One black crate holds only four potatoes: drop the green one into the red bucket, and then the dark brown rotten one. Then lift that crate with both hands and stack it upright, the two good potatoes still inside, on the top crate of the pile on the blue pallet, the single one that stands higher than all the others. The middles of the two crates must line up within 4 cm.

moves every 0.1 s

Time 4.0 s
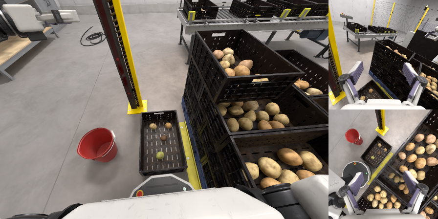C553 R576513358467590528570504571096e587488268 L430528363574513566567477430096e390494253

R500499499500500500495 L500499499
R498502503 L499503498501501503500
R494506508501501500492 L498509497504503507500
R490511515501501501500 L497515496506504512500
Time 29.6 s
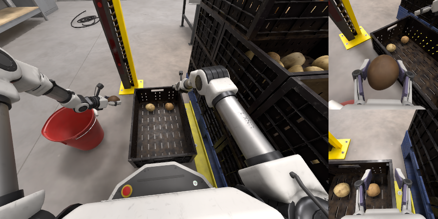C553 R527658431494564576600500509060e540567334 L417641379543562566584498446066e397537310

L433484484502494497500
L432488483503493497500
L431492481503492497500
L433498478502492498500
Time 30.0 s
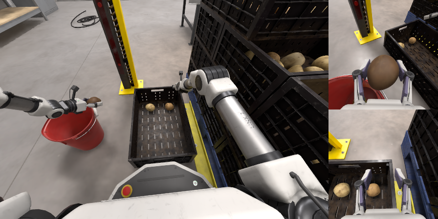C553 R527658431494564576600499508060e540567334 L393638374540558571588497453066e373539293

L434503476502492499500
L436510473501492500500
L439517472500492500500
L444525470498492502500
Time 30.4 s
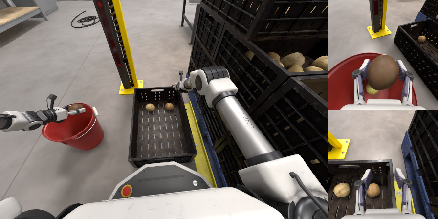C553 R527658431494564576600500508060e541567334 L365643362533556576593496463066e356548275

L451531471496494504500
L465531477494497506500
L480527485493499506500
L492516493
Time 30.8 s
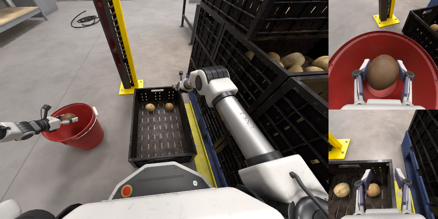C553 R527658431494565576600499508060e541567334 L353654355527562574594499467066e351556270

L497505497
hold
L500498499
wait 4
L501497500
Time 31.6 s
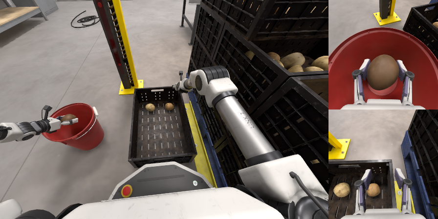C553 R527658431494565576600499508060e541567334 L353656354525564573594500467066e351556271

hold
hold
hold
L500499499500500500530
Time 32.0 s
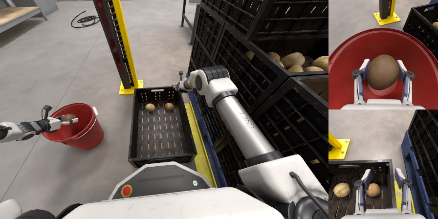C553 R527658431494564576600499508060e541567334 L353655355525564573594500467066e352556271

hold
hold
hold
L502496501
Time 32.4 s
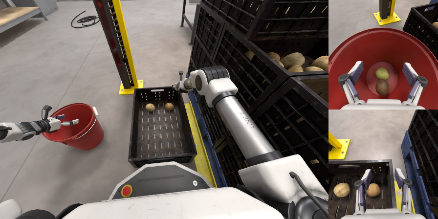C553 R527658431494564576600500508060e541567334 L353655354526564573594500467096e351556271

R502500498501501501500 L507482505504499497500
R503501497502502501500 L517468511507498495500
R504502496503502500500 L534465518506499494500
R505502496503502500500 L551471523502501495500
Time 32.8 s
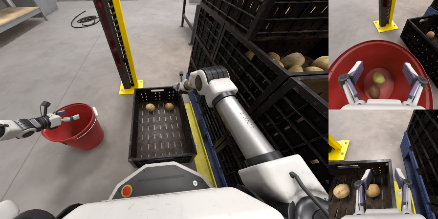C553 R528658431495563578600500506060e541568335 L359646359527558577595497469096e352552269

R506504496503501500500 L563482522499502495500
R506503495503501499500 L567492517496502495500
R507504495503500498500 L570500512495501494500
R507502496502499497500 L571504507494499493500
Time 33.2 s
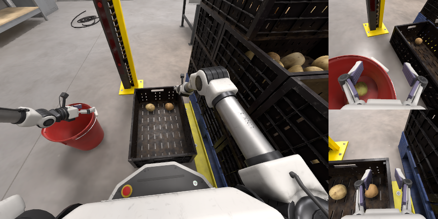C553 R530660429497560580600498505060e541568334 L385642366533559574594489467096e364542285

R507503498501497497500 L571506502493495491500
R506501499500497497500 L571508497492490490464
R506502500498497498500 L569512491492486491500
R505501500498497498500 L566518484492482494500
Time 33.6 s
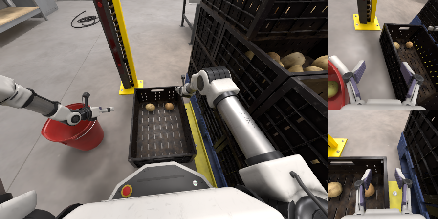C553 R532661428496560580599494509060e543568335 L413645365531563571595474481077e387536304

R505501501498498498500 L561524476492480500500
R505501500498498499500 L554528468493480507500
R505502501497499500500 L547529464495486514500
R506502500 L543528464496491517500
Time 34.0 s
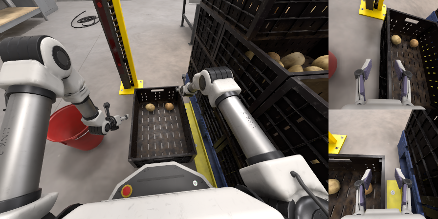C553 R534662429495562578599493512060e544569335 L432655355511570570597478506060e431539319

R505501500498500501500 L535523471498497515500
R504500499 L525515480499500511500
L514508490500501506500
L506503496
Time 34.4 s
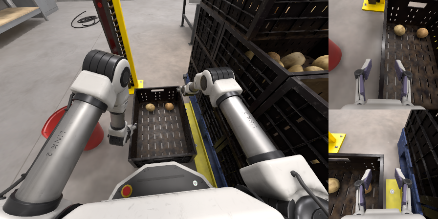C553 R535663429494564577599494512060e545569335 L445663344495573569599497511060e462547318

R500499500
L499499500
hold
R499505499 L499505499
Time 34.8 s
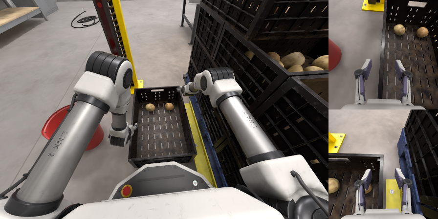C553 R536663429494564577599494512060e545569335 L445663344495572569599497510060e463547318

R498517499 L499517499
R498527498 L499527499
R498529499500499500500 L499529499500499500500
R498523499 L499524498
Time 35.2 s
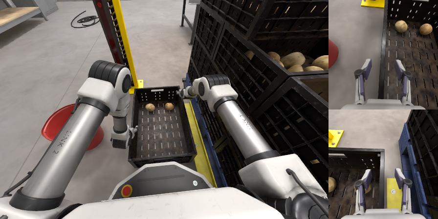C553 R535672429494564576599494513060e545578335 L445672344494573569599497511060e459556321

R499516499 L499517498
R499508499 L499509499
R500503499
hold
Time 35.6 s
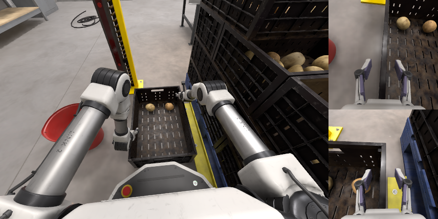C553 R534677428494564576599494513060e545583335 L445677344494573569599497511060e457561323

hold
R500499499500500500460 L500500500500500500460
R500499499500500500460 L500500500500500500460
R500499500500500500460 L500500500500500500460
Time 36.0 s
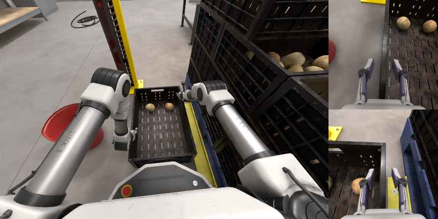C553 R534677428493564576599494513044e545583335 L445677344494573569599497511049e457562323

R500498500500500500467 L500499499500500500462
hold
hold
hold
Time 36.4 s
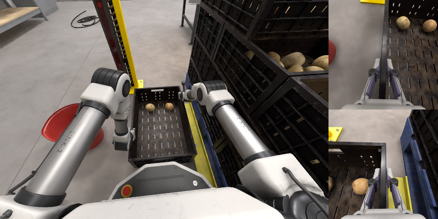C553 R534677428493564576599495513014e545583335 L445677344494573569599498511013e457561323

hold
L500498499
R501495499 L500496499
R501491499e500496500 L500492499e499493500
R501486500 L499486500e499488500
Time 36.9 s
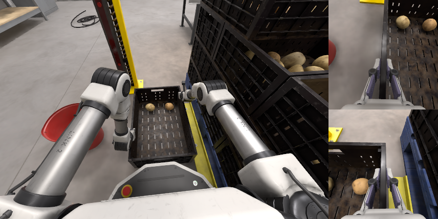C553 R534678428494565576599496512014e545583335 L445678343494573568600499509013e458561322

R500479500e500487500 L499480500e499483500
R501476500e500484500 L499477500e499482500
R501471500e500478500 L500470499e500476500
R501469500e500476500 L500468499e500474499
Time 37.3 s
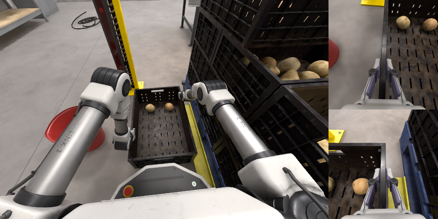C553 R534677428493565575599496512013e545582334 L445677343494574567600499510013e458561322

R501466499e500473500 L500466499e501471499
R501465499e500472500 L499465499e500471499
R501468499e500474500 L499467499e500472499
R501469500e500477500 L499469500e500474500
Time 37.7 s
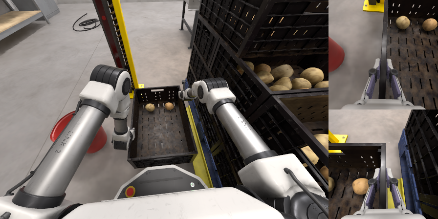C553 R534676428493565575599496512013e545579335 L445675343494574567600499510013e459557321

R501472500e500480500 L500472500e499478500
R501472500e500480500 L500472500e499477500
R501472499e500480500 L500472499e499478501
R501472499e500480500 L499472499e498477501
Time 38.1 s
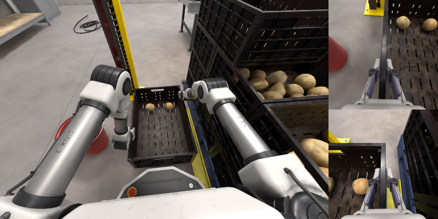C553 R534675428493565575599496512013e545579335 L445675343494574567599499510013e459557321

R501471499e500479500 L499471499e498476500
R501471499e500479500 L499471499e499476500
R501473499e500480500 L500473498e499478500
R501472499e500480500 L500472498e499478500
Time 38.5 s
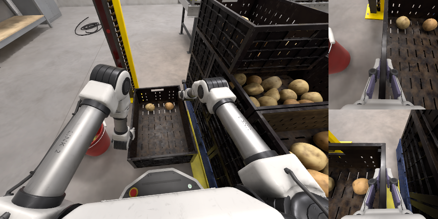C553 R534675428493565575599496512013e545580335 L445675343494574567599499510013e459558321

R501473499e500481500 L500473499e498478501
R501471499e500480500 L499472499e498476501
R501471499e500479500 L499471499e498476500
R501470499e500478500 L499469499e499474500
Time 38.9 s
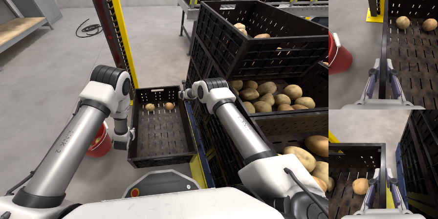C553 R534676427493565575599496512013e545579334 L445676343494574567600499510013e458558321

R501472499e500480500 L500472498e499477500
R501472499e500480500 L500472498e499477500
R501472499e500480500 L500472499e499477500
R501470499e500479500 L499470499e498475500
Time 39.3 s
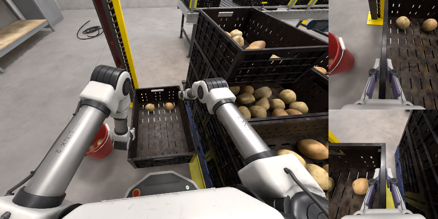C553 R534676427493565575599496512013e545580334 L445675343494574567599499510013e459559321

R501471499e500479500 L499471499e498476500
R501472499e500480500 L499472498e499477500
R501474499e500482500 L500474498e499479500
R501473499e500481500 L500473498e499478500
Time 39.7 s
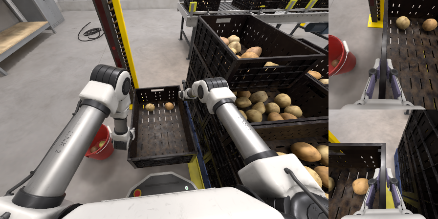C553 R534675427493565575599496512013e545579334 L445675343494574567600499510013e459557321

R501472499e500480500 L499472498e499477500
R501474498e500482500 L499474498e498479500
R501474499e500482500 L499475498e498479501
R501474499e500482500 L500473499e499478501
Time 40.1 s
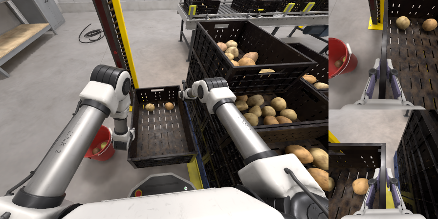C553 R534675427493565575599496512013e545580334 L445675343494574568599499510013e459559321

R501472499e500480500 L500472498e499476500
R501471498e500480500 L499471498e499476500
R501473498e500481500 L499474498e498478501
R501475499e500484500 L499475499e497480501
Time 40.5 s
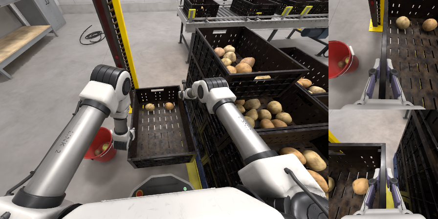C553 R534675427493565575599496512013e545580334 L445675343494574568600499510013e459559321

R501478499e500487499 L500478498e497483502
R501482498e500490499 L500481498e497486501
R501486498 L499486498
R501490498 L499489498
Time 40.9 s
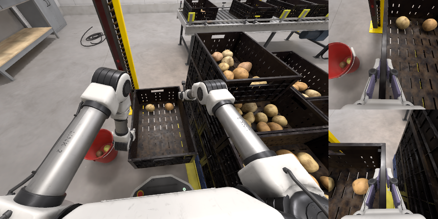C553 R534677428493565576599496512013e545582334 L445677343494573568599499510013e458561321

Re500500500 Le499496500
R501494498
hold
hold
